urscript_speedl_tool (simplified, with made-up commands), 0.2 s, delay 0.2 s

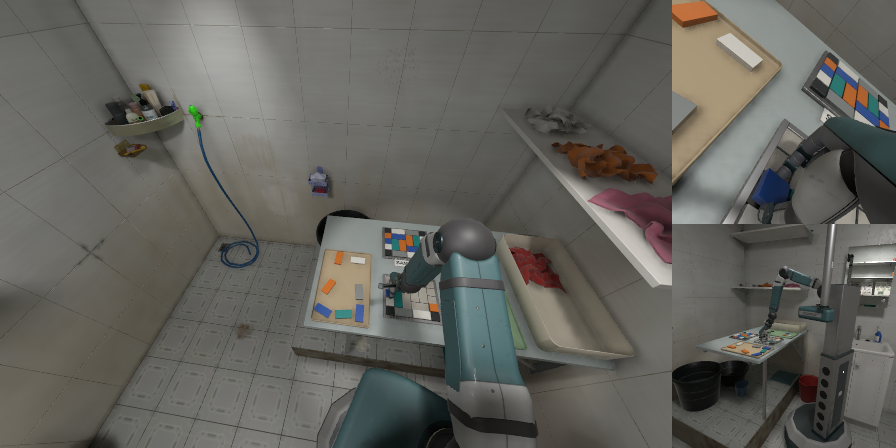R 232 903 423, -10 97 -21, 20 22 96, 16, tips 14 25 124, 15 69 126, 6 44 68. Base. Camera 1790, 0 74 67, 100 0 0

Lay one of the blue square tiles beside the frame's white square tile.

speedl(in_tool([-0.003, -0.001, -0.001, 0.00, 0.00, 0.00]), a=5)
rq_move(212)
set_thumb([-0.001, -0.027, 0.005])
set_index([-0.001, 0.024, 0.002])
set_middle([0.000, 0.000, 0.000])
set_base([0.000, 0.000, 0.00])
